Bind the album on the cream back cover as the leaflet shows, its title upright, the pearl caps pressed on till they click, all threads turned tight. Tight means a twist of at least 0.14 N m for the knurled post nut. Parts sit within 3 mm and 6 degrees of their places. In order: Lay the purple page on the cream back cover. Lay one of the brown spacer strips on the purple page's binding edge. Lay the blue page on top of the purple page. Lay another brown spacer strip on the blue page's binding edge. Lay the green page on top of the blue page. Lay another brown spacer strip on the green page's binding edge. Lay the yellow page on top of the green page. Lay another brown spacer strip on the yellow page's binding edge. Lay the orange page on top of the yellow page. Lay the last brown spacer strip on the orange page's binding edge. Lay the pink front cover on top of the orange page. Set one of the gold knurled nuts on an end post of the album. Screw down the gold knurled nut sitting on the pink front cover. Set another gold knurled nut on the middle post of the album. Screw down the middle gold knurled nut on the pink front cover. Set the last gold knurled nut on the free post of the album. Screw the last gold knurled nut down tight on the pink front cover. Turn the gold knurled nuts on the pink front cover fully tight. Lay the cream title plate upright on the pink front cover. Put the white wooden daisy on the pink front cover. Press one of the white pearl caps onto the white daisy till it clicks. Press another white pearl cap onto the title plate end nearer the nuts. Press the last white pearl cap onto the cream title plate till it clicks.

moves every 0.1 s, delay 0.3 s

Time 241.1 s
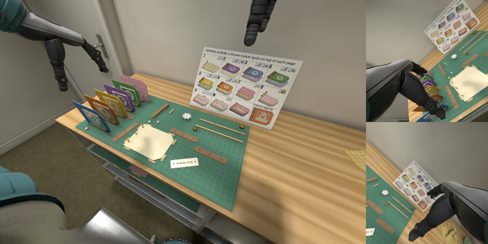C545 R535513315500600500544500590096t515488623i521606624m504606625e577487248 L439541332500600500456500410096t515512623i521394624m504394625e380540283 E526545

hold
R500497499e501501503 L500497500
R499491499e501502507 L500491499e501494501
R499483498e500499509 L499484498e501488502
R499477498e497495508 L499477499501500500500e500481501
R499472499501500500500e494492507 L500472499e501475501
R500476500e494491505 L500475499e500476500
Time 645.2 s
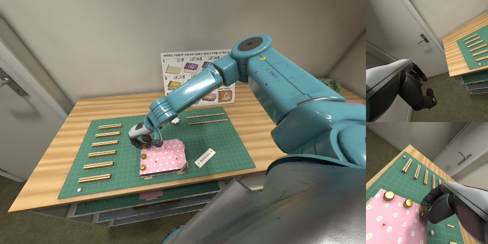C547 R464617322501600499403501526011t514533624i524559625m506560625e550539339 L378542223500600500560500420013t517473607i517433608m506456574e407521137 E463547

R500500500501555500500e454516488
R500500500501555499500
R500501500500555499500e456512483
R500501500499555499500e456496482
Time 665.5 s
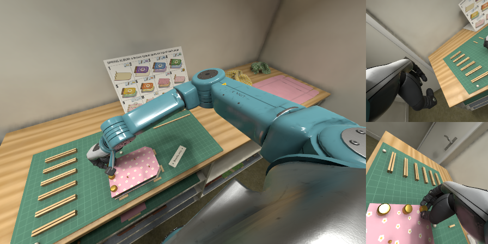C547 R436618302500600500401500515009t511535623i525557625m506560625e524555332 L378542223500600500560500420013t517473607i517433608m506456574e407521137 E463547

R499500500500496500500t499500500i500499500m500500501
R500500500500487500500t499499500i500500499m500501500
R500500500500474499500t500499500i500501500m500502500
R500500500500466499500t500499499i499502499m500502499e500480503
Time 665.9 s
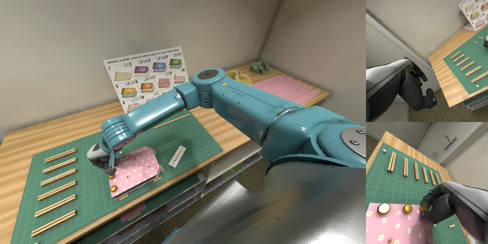C547 R436618302500600500401500514010t511534623i525558625m506560625e524555332 L378542223500600500560500420013t517473607i517433608m506456574e407521137 E463547

R500499500500464500500t500497500i499502500m500503500
R499498501500465501500t499496500i500502500m500504500
R499498501500463501500t500498500i500502500m500502500
R500500500500459500500
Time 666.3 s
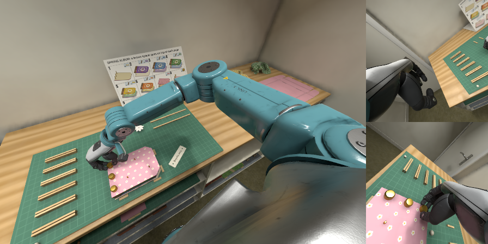C547 R436617302501600500403501475015t511532623i525561625m506563625e524550333 L378542223500600500560500420013t517473607i517433608m506456574e407521137 E463547

R500500499499456500500t501500500i500502500m500499500
R500500499499455500500
R500500499500463500500t502499501i499501500
R500500499500480500500t503499501
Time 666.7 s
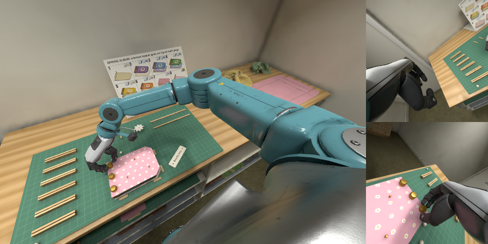C547 R436617302501600500431501427020t511529623i525564625m506565625e520554330 L378542223500600500560500420013t517473607i517433608m506456574e407521137 E463547

Rm500501500
Rt502500500
hold
R500500500t501500500
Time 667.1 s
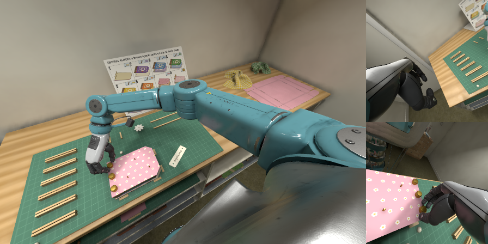C547 R436617302500600499467499405021t513528624i524565625m506565625e510558323 L378542223500600500560500420013t517473607i517433608m506456574e408521137 E463547

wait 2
Rt500505500i500495500m500495500
R499501501
R499502501i500495500m500495500
Rt500499500i500499500m500495500
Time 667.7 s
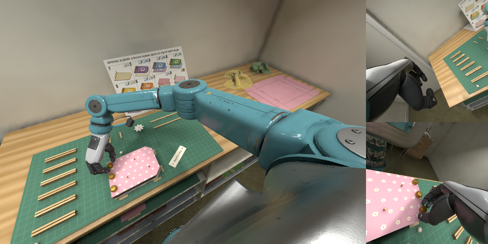C547 R436617302500600499467499406021t515529624i524565625m506565625e510558323 L378542223500600500560500420013t517473607i517433608m506456574e407521137 E463547

R500502500t501505499i499497499m500498499
R500503500501503500500t501514495i499493497m500495497
R500502500501516500500t502522492i498490496m499492495
R501502500500529500500t503523492i498490497m499491496
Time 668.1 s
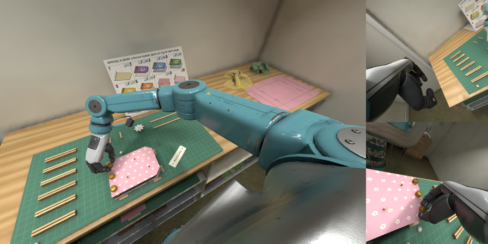C547 R436617302500600499467499406015t515531624i524561626m506560626e510558323 L378542223500600500560500420013t517473607i517433608m506456574e407521137 E463547

R500502500500536500500i498490496e528493518
R500502500500538500500
R500501500500537501500
R499501500499536501500t508520493i497491497e512480509
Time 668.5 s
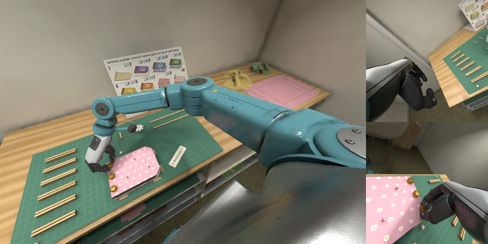C547 R436617302501600500442501419010t512534623i524559625m506560625e515558327 L378542223500600500560500420013t517473607i517433608m506456574e407521137 E463547

R499501500499535501500e508488506
R500501500499535501500t511520493m500490495
R500501500499536500500
R499501500500537500500t513520493
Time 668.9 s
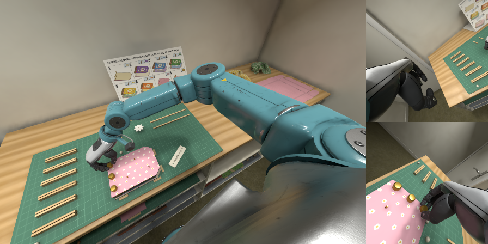C547 R436618302501600501411501454009t509535623i525558624m506560625e523551332 L378542223500600500560500420013t517473607i517433608m506456574e407521137 E463547

R499501500500528501500
R499501501500514501500
Rt513520492i498490496
hold
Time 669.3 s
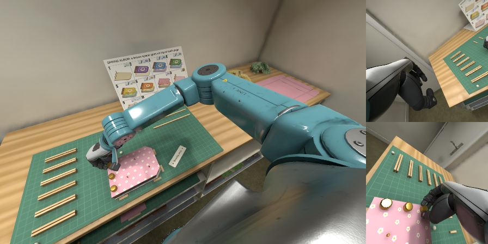C547 R436617301501600500400501503010t510535623i524558625m506561625e524552332 L378542223500600500560500420013t517473607i517433608m506456574e407521137 E463547

hold
R499500500500499500500t506509497i498495498m500495498
R499500500500496500500t499500500i499500500m500501500
R500500500500486500500t500499500i500501500
R501499500500473500500t500499500i500502500m500502500
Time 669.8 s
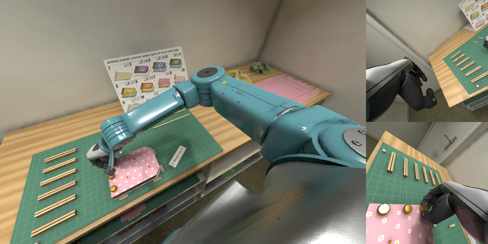C547 R436617302500600500401500515010t510535623i524559625m506560624e523553332 L378542223500600500560500420013t517473607i517433608m506456574e407521137 E463547

R501499500500465500500t501499500i500502500m500502500e500483502
R500499501500465500500t500498500i500503500m500503500
R499498501500466500500t500498500m500503500
R499499500500464500500m500501500
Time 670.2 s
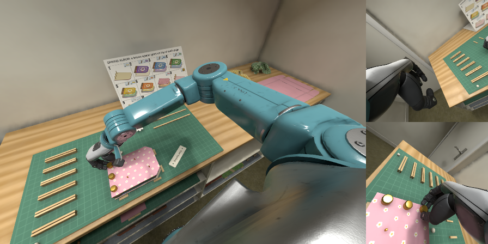C547 R436617301501600500401501487015t509532623i524561625m506563625e524551333 L378542223500600500560500420013t517473607i517433608m506456574e407521137 E463547

R499500500500460500500t503498501
R500500499500457500500t504498501i500501500
R500500499500455500500
R500500499499462501500t503499500
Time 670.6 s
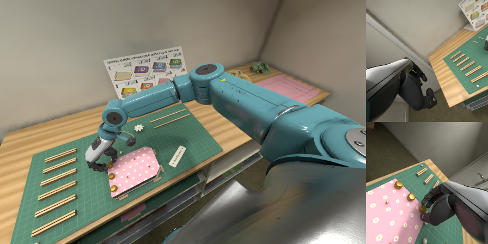C547 R436617302501600500421501439019t510530623i524564625m506565625e522551332 L378542223500600500560500420013t517473607i517433608m506456574e407521137 E463547

R500500499499480501500
R501500500501494500500
hold
hold
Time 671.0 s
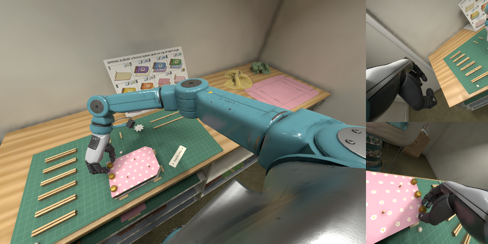C547 R436617302500600499466499406021t514528624i524565625m506565625e511558324 L378542223500600500560500420013t517473607i517433608m506456574e408521137 E463547

hold
Rt500504500i499496500m500496500
R500501501
Rt500504500i500496500m500496500
R500502501t500504500i500496500m500499500
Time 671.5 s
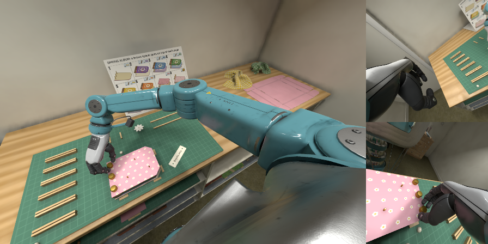C547 R436617302500600500467500405022t515528624i524565625m506565625e510558323 L378542223500600500560500420013t517473607i517433608m506456574e408521137 E463547

Rt500499500i500496500m500501500
R500502500500503500500t500503499i499499499m500498499
R500502500500516500500t501512497i499495498m500493498
R500502501500529500500t502520493i498492496m500491496
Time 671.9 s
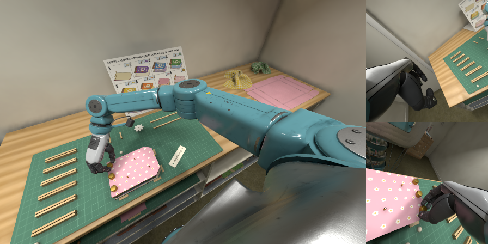C547 R436617302500600500467500405014t515532624i524561625m506562625e510558323 L378542223500600500560500420013t517473607i517433608m506456574e407521137 E463547

R500501501500536500500t503522492i498490496m500490496e527492518
R500501500500538500500t505520492i498490496
R500501500500538501500t507519493i498490497
R500501501500536501500t509520493m499489495
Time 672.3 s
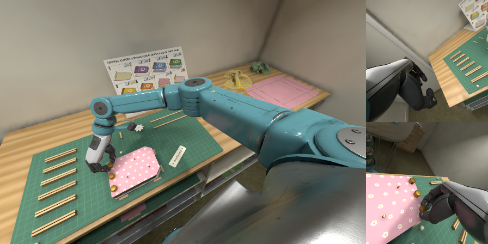C547 R436617302500600500453500412012t514533624i524560625m506561625e515558327 L378542223500600500560500420013t517473607i517433608m506456574e407521137 E463547

R500501500499534500500e508487506
R500501500499534500500
R500501500500536500500t512519493e503506500
R500501500500538500500
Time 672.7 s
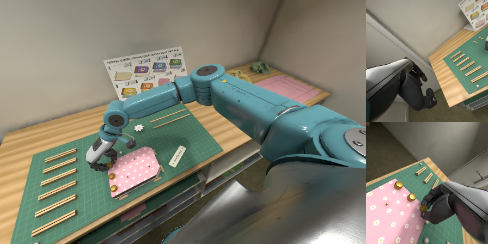C547 R436618302501600501411501454010t510535623i524559625m507561625e523551332 L378542223500600500560500420013t517473607i517433608m506456574e407521137 E463547

R500500499500529501500t514518494i497489496
R499500500500514501500
Rt515519493
hold
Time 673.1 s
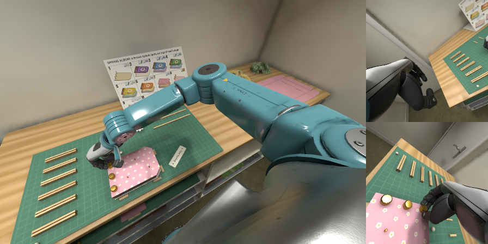C547 R436618302501600500400501503009t508536623i524559625m507560625e524552332 L378542223500600500560500420013t517473607i517433608m506456574e407521137 E463547

R500500498t512519493i497488495m499494497
Rt507509498i499494498m500497499
Rt499500500i500499500m501500500
Rt500499500i500501500m500501500
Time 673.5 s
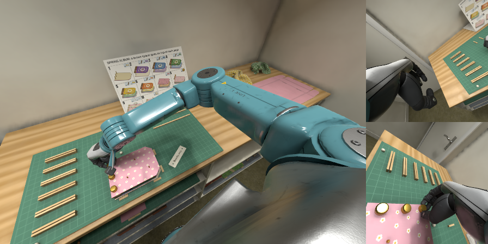C547 R436618302500600500401500516008t510535623i524560625m507558624e524554332 L378542223500600500560500420013t517473607i517433608m506456574e407521137 E463547

Rt500498500i500501500m500502500
Rt501498500i500502500m500502500
Rt501497500i500503500m500503500
Rt504495501i499504500m500506501
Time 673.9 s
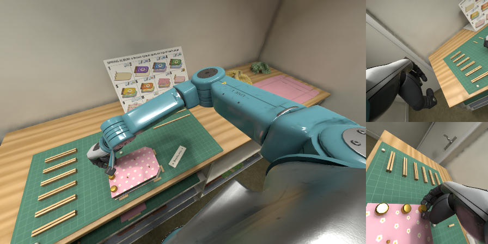C547 R436618302500600500401500516012t509534623i524562626m507559624e524554332 L378542223500600500560500420013t517473607i517433608m506456574e407521137 E463547

Rt506494501m500507501
Rt507494501m500504501
Rt506495501
R500498500500499500500
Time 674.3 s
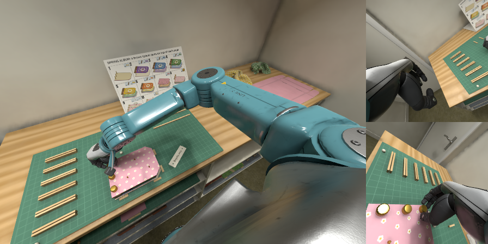C547 R436618302500600500401500516018t510531623i524565626m507563624e524554332 L378542223500600500560500420013t517473607i517433608m506456574e407521137 E463547

R500493500500496500500t503498501m500499500
R501489498500488500500t499500500
R504487493500478500500t498502500
R507490487500470500500e504483504
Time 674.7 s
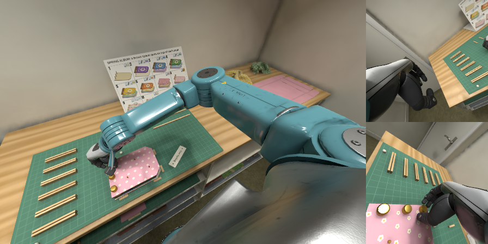C547 R436617302500600500401500514027t517525625i524566626m507567625e524554332 L378543223500600500560500420013t517473607i517433608m506456574e407521137 E463547

R509495482500467500500t498502500e503486503
R511499480500466500500t499501500
R512500479499465500500
R512501479499465500500
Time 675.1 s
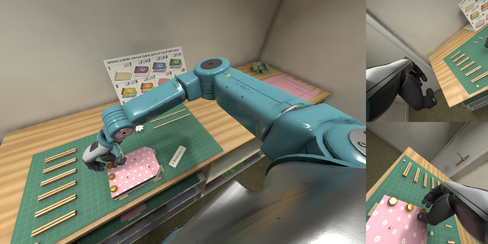C547 R438612298500600501402500480025t516526625i524566626m507566625e525548333 L378542223500600500560500420013t517473607i517433608m506456574e407521137 E463547

R512501478500465500500
R511502479500466499500
R509503481500467499500
R507507487500472500500
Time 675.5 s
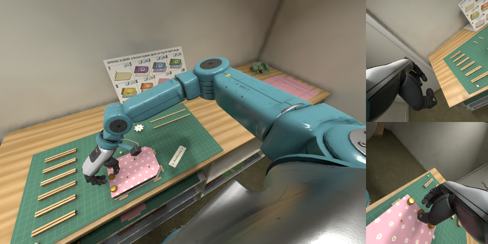C547 R443612289500600500424500435024t515527625i524566626m507566625e525548333 L378542223500600500560500420013t517473607i517433608m506456574e407521137 E463547

R504512494500479500500
R501511498500487500500
R500506500500494500500
hold
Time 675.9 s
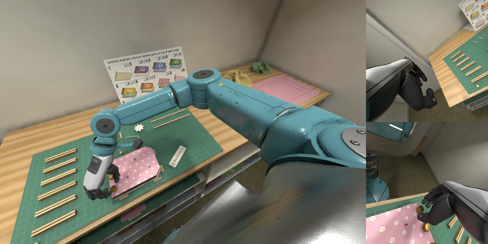C547 R447614282500600500460500409024t515527625i524566626m507566625e520554330 L378542223500600500560500420013t517473607i517433608m506456574e408521137 E463547

R500500500
hold
hold
Rt500501500i500498500
Rt500506500i500494500m500495500
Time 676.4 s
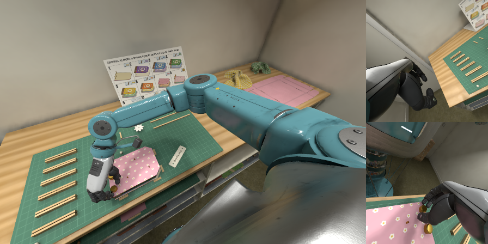C547 R447617282500600500468500405024t515527625i524566626m507566625e518557328 L378542223500600500560500420013t517473607i517433608m506456574e407521137 E463547

R500501500i500494500
Rt500505500i500493500m500495500
R500502500i500498500m500495500
R500502500t500505498i500497498m500498499
R500502500500503500500t501514495i499493497m499495497e501497501
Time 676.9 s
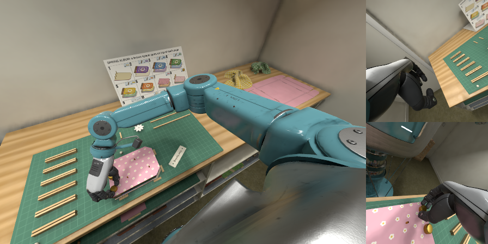C547 R447617282500600500467500405015t515531625i524561626m507562625e518557328 L378542223500600500560500420013t517473607i517433608m506456574e407521137 E463547

R500502500500516500500t502522492i498489496m499492496e509493506
R500502500500530500500t503523491i498488496m499490495
R500502500500536500500m500491496
R500501500500536500500i497489496
R500501499500536500500t506521492e511496506
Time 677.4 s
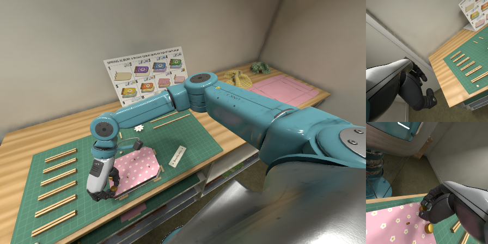C547 R447617282500600500458500409011t514534624i524560625m506560625e519556329 L378543223500600500560500420013t517473607i517433608m506456574e407521137 E463547

R500501499499537500500t507521492
R500501499499538501500
R499501499500539501500
R499501500500539500500t509521492m499490495
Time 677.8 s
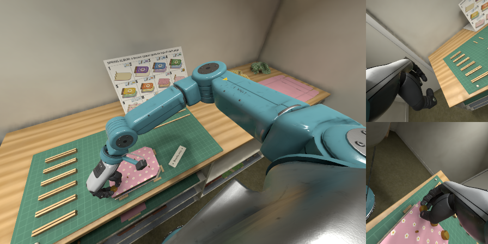C547 R447618282501600501419501442010t512534623i524558625m506560625e525551333 L378543223500600500560500420013t517473607i517433608m506456574e407521137 E463547

R499500500500537501500
R499500501501525501500
Rt512522492
R499500500500502500500
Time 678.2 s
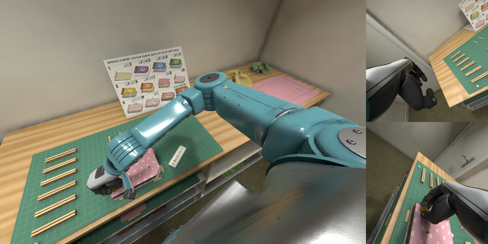C547 R447617281501600500400501494010t511535623i524558625m506561625e525559332 L378542223500600500560500420013t517473607i517433608m506456574e407521137 E463547

hold
Rt509518494i498491497m500492497
R499500500500498500500t503507498i499496499m500497499
R499500500500493500500t500499500i500501500m500501500
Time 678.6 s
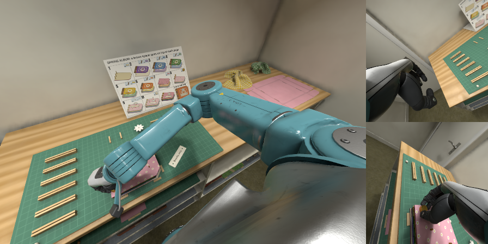C547 R447617281500600500401500516010t512534624i524559625m506560624e524563329 L378542223500600500560500420013t517473607i517433608m506456574e407521137 E463547

R500499499501479500500t500499500i500501500m500501500
R501499499501464499500t500499500i500502500m500502500
R500499500500459499500t500499500i500502500m500502500
R500499500499460500500t500498500i500503500m500503500e497467505
